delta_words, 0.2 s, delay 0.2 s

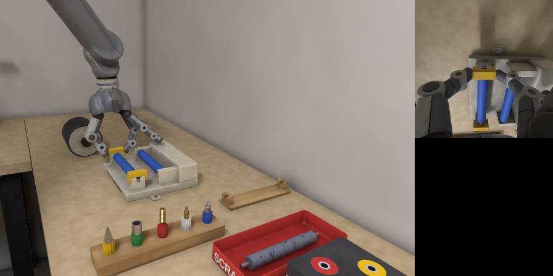R -255 302 836, 6 100 4, 85 -7 53, 37, tips 0 -31 175, 30 126 155, 0 30 177, -30 124 157. Base. Camera 1175, 1 30 96, 100 -5 0

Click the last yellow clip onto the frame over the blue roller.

R right 0 open 6t500496500i500500500m500502500r500501500 B500500500
